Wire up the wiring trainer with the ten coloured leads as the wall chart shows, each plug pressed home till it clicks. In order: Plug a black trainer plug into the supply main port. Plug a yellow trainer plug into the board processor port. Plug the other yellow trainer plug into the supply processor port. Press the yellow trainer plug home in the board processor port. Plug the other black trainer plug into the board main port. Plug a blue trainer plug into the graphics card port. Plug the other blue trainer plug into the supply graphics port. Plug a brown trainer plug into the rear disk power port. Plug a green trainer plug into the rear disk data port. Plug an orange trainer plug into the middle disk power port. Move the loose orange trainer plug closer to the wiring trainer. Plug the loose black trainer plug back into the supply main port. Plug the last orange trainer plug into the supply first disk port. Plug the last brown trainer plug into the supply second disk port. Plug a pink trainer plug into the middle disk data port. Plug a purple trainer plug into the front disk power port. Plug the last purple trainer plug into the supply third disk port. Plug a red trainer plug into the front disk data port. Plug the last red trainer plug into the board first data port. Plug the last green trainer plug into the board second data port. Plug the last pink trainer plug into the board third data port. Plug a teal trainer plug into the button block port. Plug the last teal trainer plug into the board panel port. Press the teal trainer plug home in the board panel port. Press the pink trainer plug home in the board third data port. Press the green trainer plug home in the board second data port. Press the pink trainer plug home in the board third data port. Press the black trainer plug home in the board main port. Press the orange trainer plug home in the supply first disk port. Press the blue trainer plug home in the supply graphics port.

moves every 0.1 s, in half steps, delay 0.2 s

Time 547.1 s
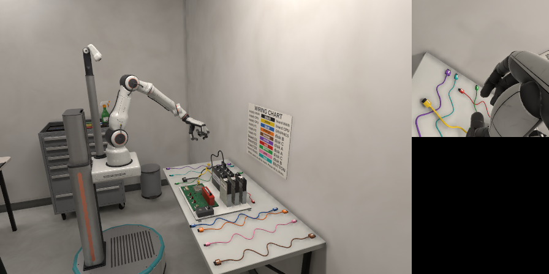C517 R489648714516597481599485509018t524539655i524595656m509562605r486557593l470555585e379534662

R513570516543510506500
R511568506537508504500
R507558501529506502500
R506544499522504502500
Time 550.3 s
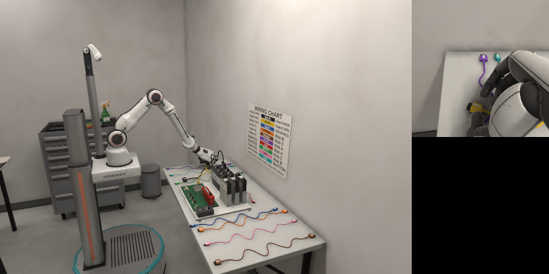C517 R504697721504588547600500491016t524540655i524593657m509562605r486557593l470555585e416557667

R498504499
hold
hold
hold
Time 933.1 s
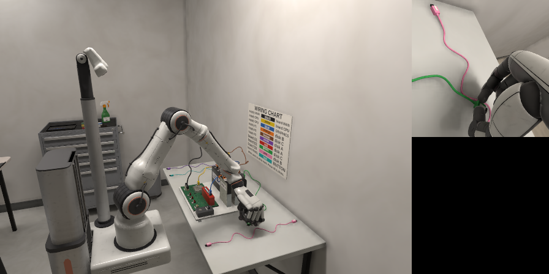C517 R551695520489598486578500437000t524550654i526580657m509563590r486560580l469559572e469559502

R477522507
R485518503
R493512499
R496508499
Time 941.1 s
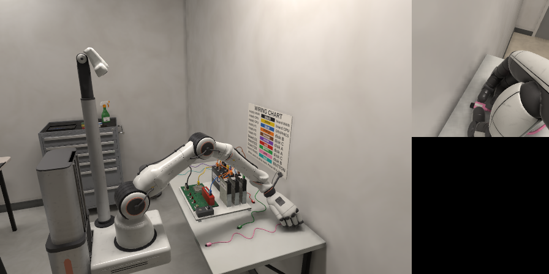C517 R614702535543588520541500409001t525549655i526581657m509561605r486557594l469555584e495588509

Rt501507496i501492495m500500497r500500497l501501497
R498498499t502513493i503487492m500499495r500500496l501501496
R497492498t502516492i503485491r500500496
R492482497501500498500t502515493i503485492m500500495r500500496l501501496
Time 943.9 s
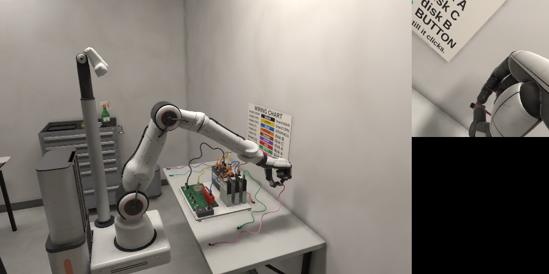C517 R593649540534594500585470544000t523550655i526579658m509564589r486561580l469560572e462550486

Rt505518491
Rt505514493i503488492m500500499r499501499l500500499
Rt504510495i502492495r499501498
Rr499501499
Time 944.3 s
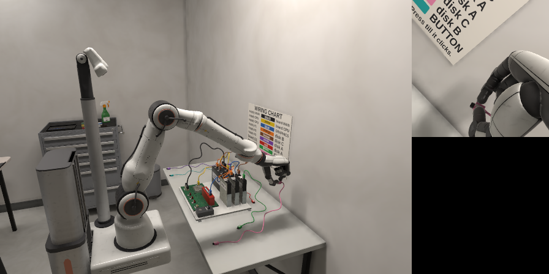C517 R592647540537593499579469552001t524549655i526579657m509564589r486561580l469560572e460549484

hold
R498498499500500500500m500500501
hold
hold
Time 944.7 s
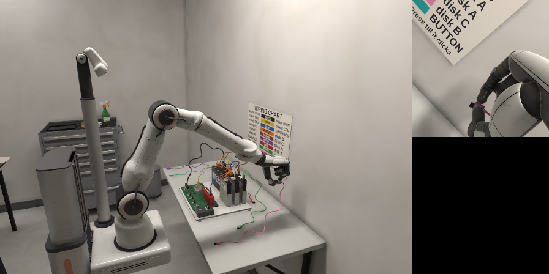C517 R592647540537593499579469552001t525549655i527578657m509564588r485561579l468560572e460549484

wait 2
R489494501494488495500
R481488505486476489500
R474484507481470485500t502511495l501500501
R470484509479466481500t502513494i501490495
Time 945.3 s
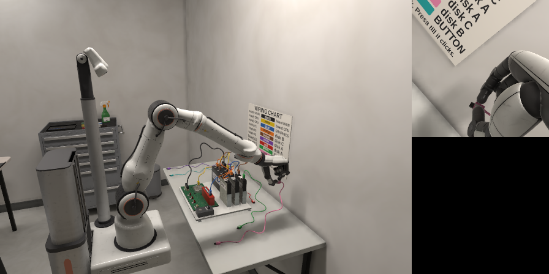C517 R591647541540592498575469558001t525549655i527578657m509564589r485561579l468560572e459549484

R466486511479464478500t503515493i502489494
R464488510480464477500t503516492i502487493
R463492509479464475500t503518491i502485492
R461494505479466475500t503519490i502484490
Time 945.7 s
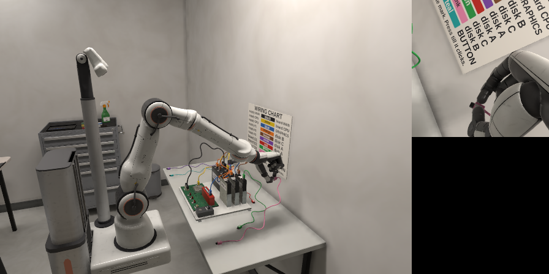C517 R585643543554584496553470579000t525550655i527579657m509564589r485562579l469560572e454547482

R456498504479468475500
R455500502479468475500
R450506501477468474500
R444512499477470474500
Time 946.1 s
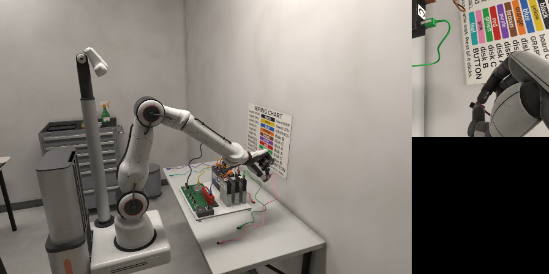C517 R578641544570571499526476594001t525550655i526579657m509564589r485562579l469560572e448544480

R437518499478470473500
R433526501479472475500
R423540510481474482500
R422548525485476490500
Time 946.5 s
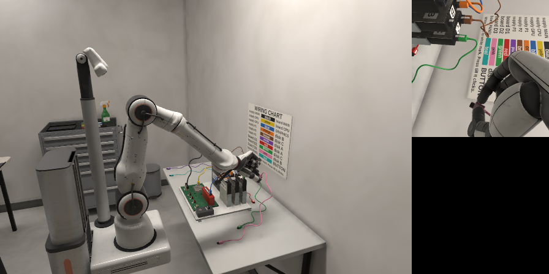C517 R568642545582557504503488599000t525550655i526579657m509564589r485562579l469560572e441543477

R434554545489480501500
R448552566494482508500
R459540580497482508500
R467524586499480504500
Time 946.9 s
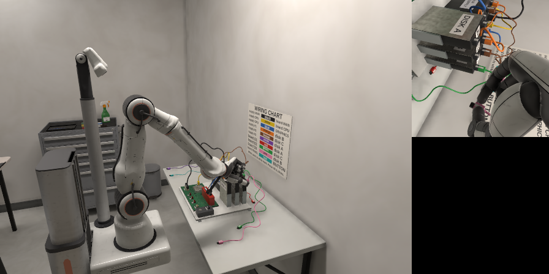C517 R552652552585550514483501599000t525550655i526579657m509564589r485562579l469560572e439543477

R476504575502482501500
R480492561503486500500t502520490i504482489
R484486546503490500500
R488492531503492500500t501518491i503483491
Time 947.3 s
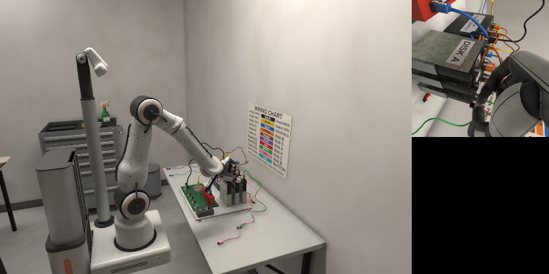C517 R545656570582552524471502596001t525550655i526579657m509564589r485562579l469560572e445544483

R494496521t502520489i504482489
R494498513502496501500t502519491i504483491
R495498509t502514493i501487493m500500499r500500499l500500499
R496498505t502512495i502490495
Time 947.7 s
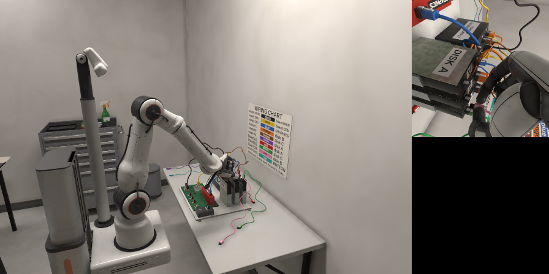C517 R543655577581551528467501594000t524549656i526578657m509564589r485562579l469560572e445545485

hold
R498498499l501500500
Rm500500501
hold
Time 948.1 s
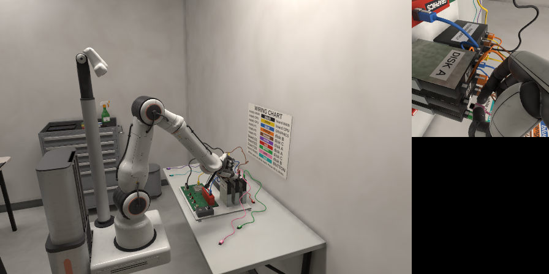C517 R542655578581552528466501594000t524549656i526578658m509564588r485561578l468560571e446545485

hold
R498500499501500496500
R496500499502500491500
R493502499503500487500
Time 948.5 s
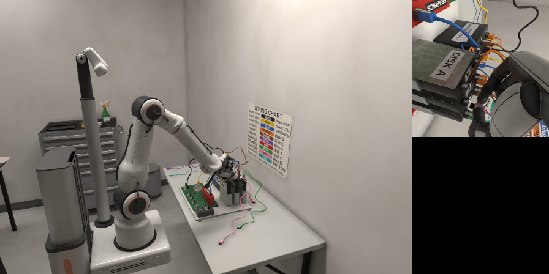C517 R542655578581551529466501594000t524549656i526578658m509564589r485561578l468560571e446545485

R494502498504502485500t502512494i502489494r500500501l501499501
R494502498505504481500
R492502497505504481500t502514493i503488493
R495504496503502487500t502516492i503486492
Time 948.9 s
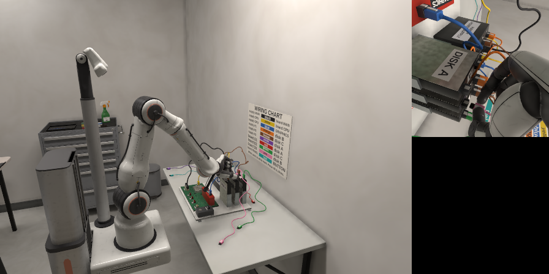C517 R541655578585544529467501594000t524549656i526578658m509564589r485561579l468560571e446545486

Rt502518491i503484491
R500502497t502517492i502485492
R498504499t502512494i501490494m500500499r500501499l500501499
R498506499i500490495
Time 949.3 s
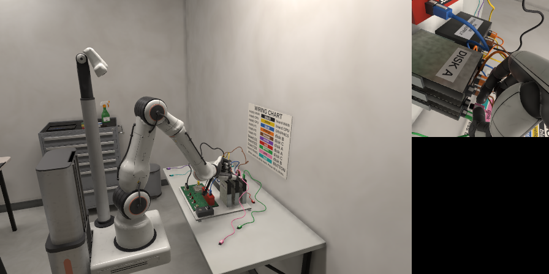C517 R541656578589535529469502595000t524549656i527578658m509564589r486561579l469559572e448546488

Rl501500500
R500502497t503513494i502489494m500500501
Rt503515493i502487493
Rt503516492i503486492
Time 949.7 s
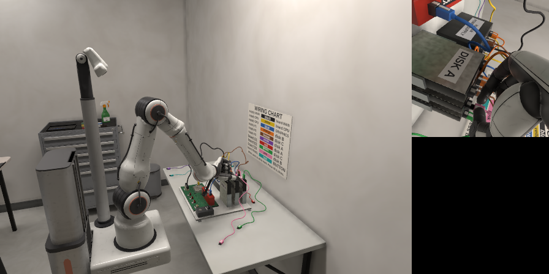C517 R541657578589535529469502595000t523549656i526578658m509564588r486562579l468560571e448546489

Rt504518491i504484490
Rt504520490i504482489
Rt504521489i500481488
R500504497i496482488
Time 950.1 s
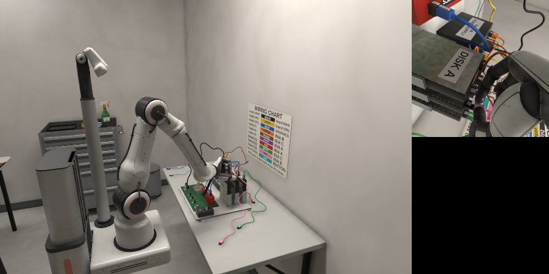C517 R541657578589535529469502595000t523550656i530578658m509564589r486562579l469560572e448546489

Ri503480487
Rt507521490i503481488
Rt506517492i502484490
Rt506512494i502489493m500500499
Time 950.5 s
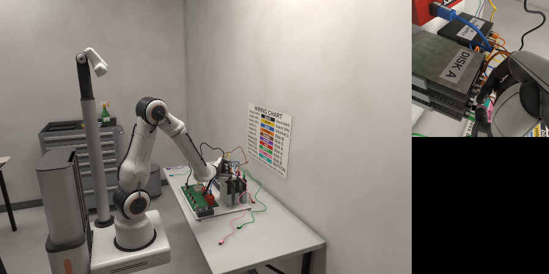C517 R541657578589536529469502595000t519550656i526578659m509564589r486562579l469560572e449546489

Ri502489494
hold
Rt505513494m500500501
hold
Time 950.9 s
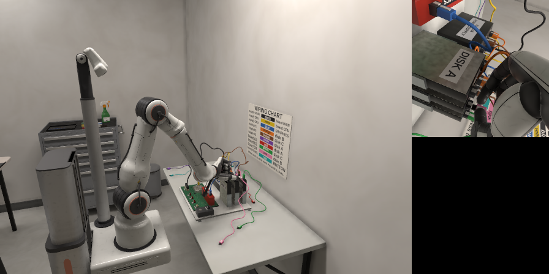C517 R541657578589535529469502595000t521549657i526578658m509564588r486562579l469560572e449546489

hold
hold
hold
R498494499
R498492499
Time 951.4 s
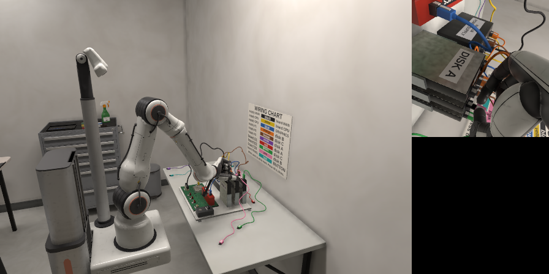C517 R541657578589535529469502595001t521549657i526578658m509564589r486562579l469560572e448546489

R498490499
R500492497
hold
hold
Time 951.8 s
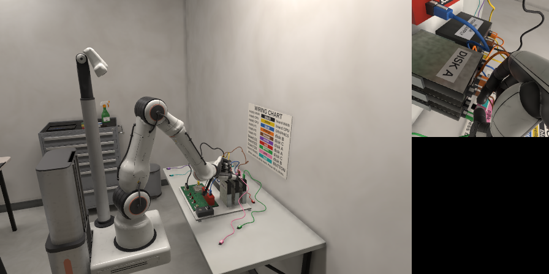C517 R541656578589535529469502595001t522549657i526578658m509564589r486562579l469560572e448546488

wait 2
R501496493500502500500
R504492485
R506486477501504498500
R511480470502506497500
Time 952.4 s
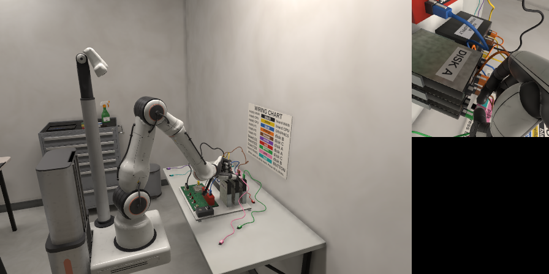C517 R541655577589536528469502595001t522549657i526578658m509564589r486562579l469560572e447546488

R517468462504508495500
R522452459505510494500t504515493i503487493
R535432459507512491500t504514493i503488493
R545422462509514489500t504516492i502486492
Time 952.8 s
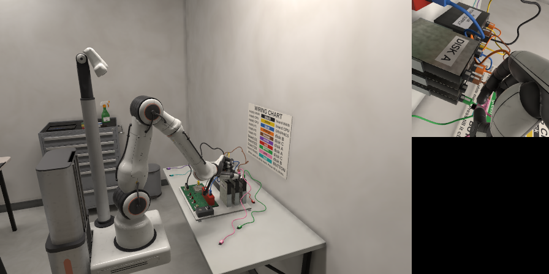C517 R544650570591533525474501596001t522549657i526578658m509564589r486562579l469560572e444544485

R559422465515518491500t504518491i501485491
R565430467520524498500t504516492i502487492
R569446468525532504500t504518491i503485491
R566464471529536508500t505520490i504483490
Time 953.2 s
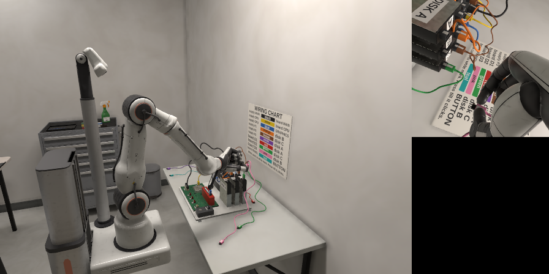C517 R555634562595526517485493599001t522549657i526578658m509564589r486562579l469560572e439543479

R564482471530536511500t505522489i504482489
R560492473528536512500t505523488i504480488
R554502474529536515500
R551510474530536516500
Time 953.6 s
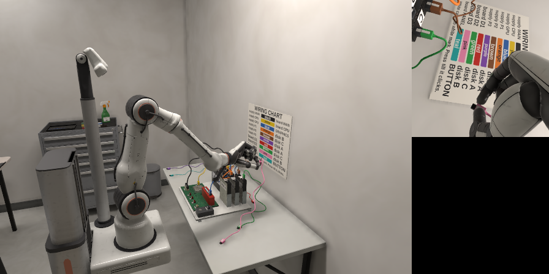C517 R570627555595532499511472595000t522549657i526578658m509564589r486562579l469560572e441543480

R547514476530536516500
R546520478530536516500
R542522480530536516500
R539524480532534515500
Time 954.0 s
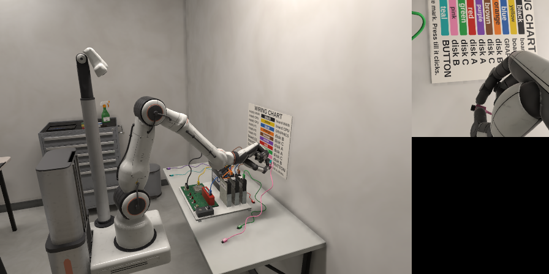C517 R581630549587547484539455580000t521549657i527577658m509564589r486562579l469560572e447545485

R535526482530534514500
R533530481530534516500
R531532484530534516500
R531532484532534515500
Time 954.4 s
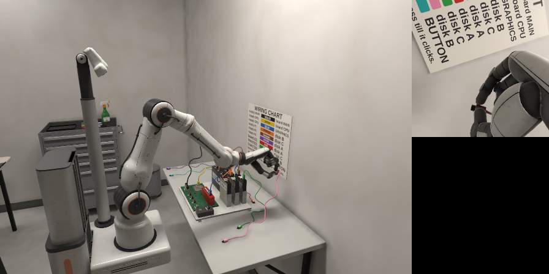C517 R590636545575562476563445555000t521549657i527577658m509564589r486562579l469560572e454548490

R527534486532534515500
R524534486532534515500
R523536487532532515500t508523488
R523538487532532515500
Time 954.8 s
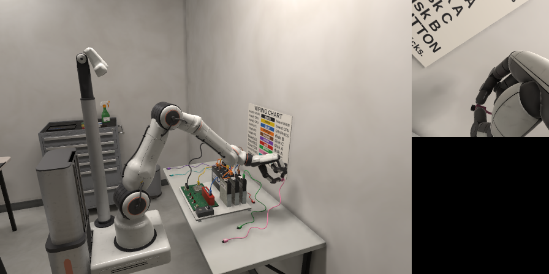C517 R596644541560577477580445523000t521549657i527577658m509564589r486562579l469560572e461552495

R523540487533532513500
R522542489533532513500
R520542488532532515500
R517542488532532515500
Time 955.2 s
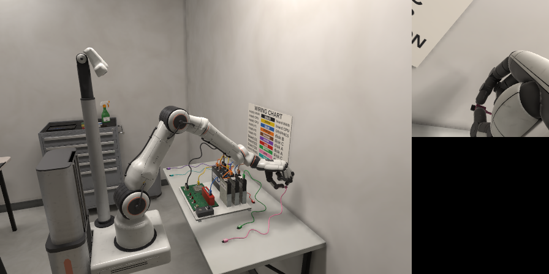C517 R600653540547587483587451494000t521549657i527577658m509564589r486562579l469560572e468557499

R517546488534532515500
R519550489534532515500
R519552489534532515500
R516556490532532515500
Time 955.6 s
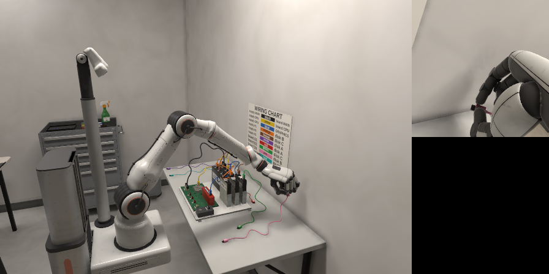C517 R604663538534594497587467463000t521549657i527577658m509564589r486562579l469560572e475562501

R516564490532532515500
R516572490529530515500
R515578491523524513500
R513580493516516512500
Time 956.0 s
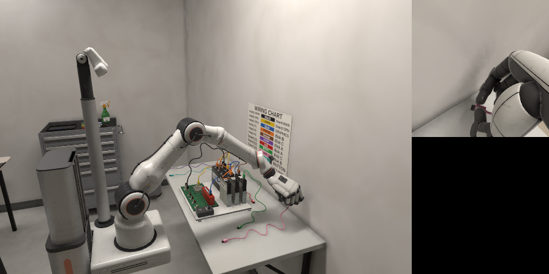C517 R608678537523596516575493434000t521549657i527577658m509564589r486562579l469560572e484570502

R511568496508508509500
R508552496502504504500t509524487i503482488
R505534497
R502522497
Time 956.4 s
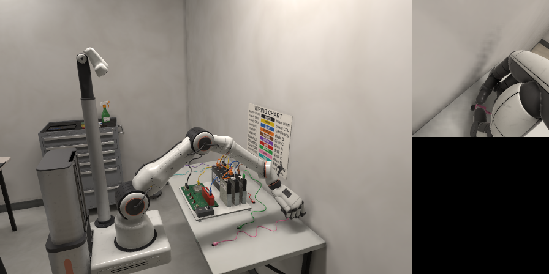C517 R611695537517596523567506426000t521549657i527577658m509564589r486562579l469560572e493580503

R501514498499500502500t506521489i503486492m500500499
R500510500t505518490i502488493
R500506500t505515492i502491495
R498504499
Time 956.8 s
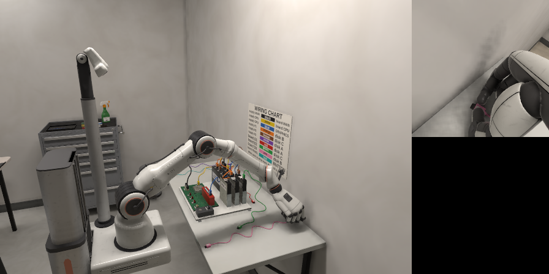C517 R611700537516596522567506426001t524549658i526577658m509564589r486562579l469560572e495585504

Rt503514493
Rt501514493
Rm500500501
Rt501515493i502490495
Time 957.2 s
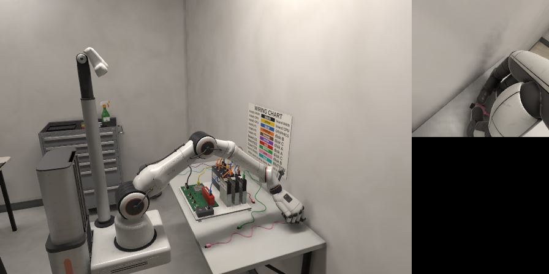C517 R611701537516596522567506426000t526549657i526577658m509564588r486562579l469560572e496585504

Rt501512494i501491495
Rt500504498i500497498m500500499
R498502499t500499500i500501500m500500499
Rt500498500
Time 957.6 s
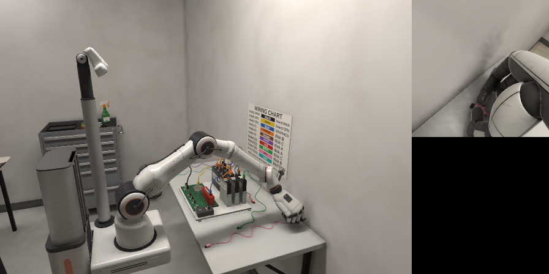C517 R611701537516596522567506426000t526549657i526577658m509564589r486562579l469560572e496585504

Rt500497500i500502500
R497498498502504494500t500497500i499503500
R496494499506508487500t500495500i499508500m500499503r500499502l500499502
R493492499508512481500t499492499i498512499m500499508r500495505
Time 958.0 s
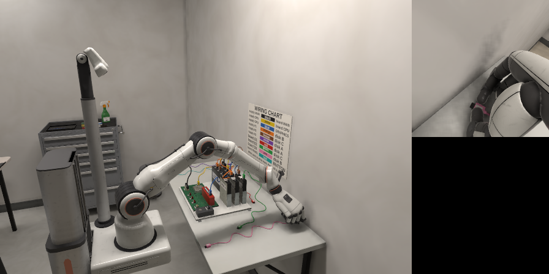C517 R611701537516596522567506426003t526547657i526579658m509564588r486562579l469560572e496586504

R491492498510516477500t499493498i499511499m500500510r500497508l500499506
R492494501509516479500t499497498m500500509r500499505l501497509
R493496502506512482500t500501499m499499508r500502506
Rt500502500m499499506r500501505l501500504
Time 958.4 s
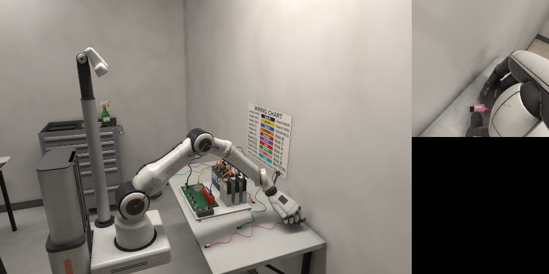C517 R611700537532591526560502420017t525539655i525591657m509563597r486558585l468558576e493582505

R498498496501502496500m500499504r500500503l501500503
R500498497m500500502r500499502
Rt499500500r500499502
Rm500500501
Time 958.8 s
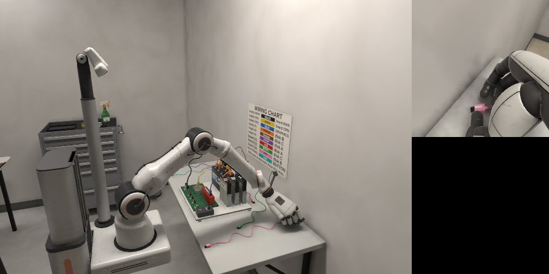C517 R611700537539588526556500417015t525541655i525593657m509562604r486559591l469556583e492582506

R498498496500490500500r500499502
R499500494500478500500
R501500493500470500500
R499502494502464501500
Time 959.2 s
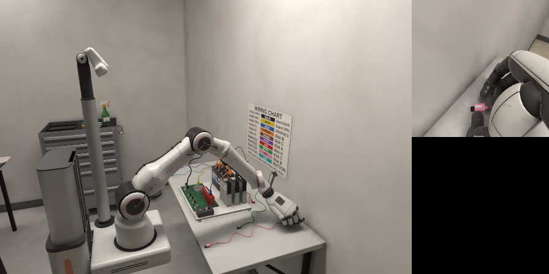C517 R611700537538588527559499419015t524541655i525593657m509562605r486558593l470556584e492581506

R499502494502464501500
R499502494503468500500
R498506496501480498500
R498508499
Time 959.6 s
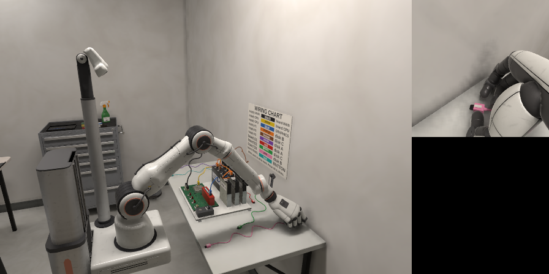C517 R611700537530589535577500436015t524541655i525593657m509562605r486557593l470556584e492578500

R497508500
R498504499
hold
hold
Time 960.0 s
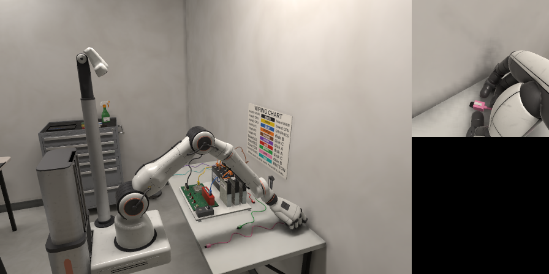C517 R611702537527588538582499443015t524541655i525593657m509562605r486557593l470556584e493578498

hold
R498502499
R498504499
hold
hold
